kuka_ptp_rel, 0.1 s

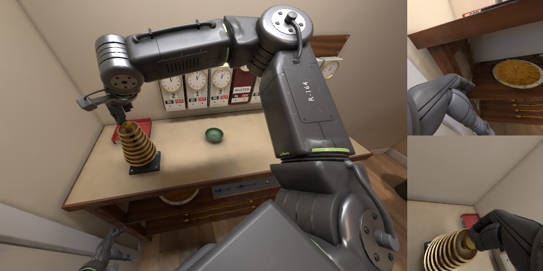R joints 125 29 -106 108 86 -64 65, 512 -23 1055, 0 0 -100, 95 30 0, 0, tips 24 48 96, 19 52 106, 6 53 106, -8 36 47, -19 35 42. L joints -29 21 -8 134 19 -59 31, 336 140 705, 1 -43 -90, -100 -5 2, 81, tips 13 10 103, 18 -89 104, 3 -89 105, -11 -90 102, -24 -88 86. Torso joints 638. Base. Head -33 44. Camera 125 -43 1311, 59 -40 -70, -55 -83 0

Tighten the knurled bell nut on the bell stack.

R: PTP_REL {A1 -0.11, A2 -0.07, A3 -0.03, A4 -0.21, A5 0.02, A6 0.05, A7 -0.15}
R: GRIP(5.4)
R: SET_thumb({thumb_x -1.1, thumb_y -2.2, thumb_z 0.8})
R: SET_index({index_x -0.4, index_y -1.5, index_z -0.2})
L: PTP_REL {A1 0.16, A2 0.00, A3 -0.02, A4 -0.12, A5 0.06, A6 -0.07, A7 0.01}
